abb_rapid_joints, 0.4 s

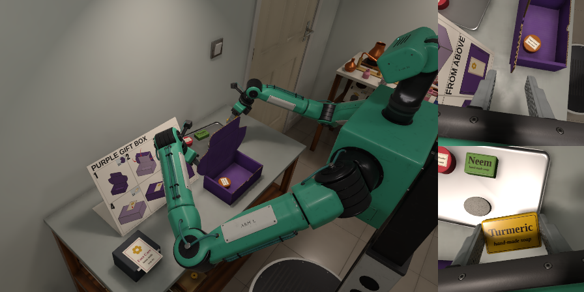R joints 43 29 -40 86 41 -83 25, 712 -224 141, 35 11 -93, 15 -99 -6, 69. L joints 47 44 -45 96 89 -81 -53, 606 196 224, 1 -59 -81, -100 0 -1, 40. Torso joints 750. Base. Camera 16 889 1082, 43 -63 -65, -78 -62 9
T_ROB_R: MoveAbsJ [42.6,28.9,-39.7,86.2,41.1,-83.2,24.8], vmax, fine, tool0;
T_ROB_R: g_MoveTo 68.9;
T_ROB_L: MoveAbsJ [46.9,44.0,-44.5,95.8,89.5,-81.1,-53.1], vmax, fine, tool0;
T_ROB_L: g_MoveTo 40.0;
Set_torso [750.0];
Set_base [0.0,0.0,0.0];

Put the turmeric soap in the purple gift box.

T_ROB_R: MoveAbsJ [40.0,35.4,-35.2,104.6,47.6,-92.2,33.7], vmax, fine, tool0;
T_ROB_R: g_MoveTo 59.2;
Set_base [-0.1,0.0,0.0];
